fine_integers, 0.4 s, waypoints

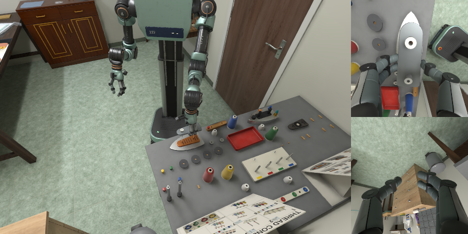R 390 -278 188, 39 -11 -91, 36 93 5, 32, tips 0 -25 145, 12 24 147, -12 24 147. L 588 200 144, 0 0 -100, -89 -46 0, 42, tips 0 30 145, 12 -29 146, -12 -30 147. Base. Camera 1189 199 942, -65 -8 -76, -12 99 0
39025,-27815,18830,5193,26750,-427,3219,0,-2525,14513,1151,2404,14658,-1151,2404,14658,58844,19972,14433,-26873,16254,-34,4202,0,2962,14503,1151,-2860,14629,-1152,-3040,14662,0,0,0

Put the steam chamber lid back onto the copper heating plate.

39025,-27805,18831,5192,26752,-436,3227,0,-2553,14521,1151,2438,14666,-1152,2438,14666,58775,19994,13538,-26873,16252,-29,2745,0,-145,13300,1152,-370,13838,-1152,-148,13665,1,-6,-1
